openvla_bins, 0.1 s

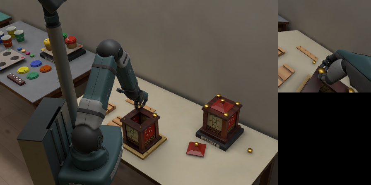R 0 74 1898, -13 69 71, 63 -49 60, 16, tips 15 31 124, 25 63 126, 6 61 125. Base. Camera 1361, -7 -81 -59

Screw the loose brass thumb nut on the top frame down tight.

128 128 128 135 132 138 4 128 123 130 128 131 129 128 130 129 128 128 128
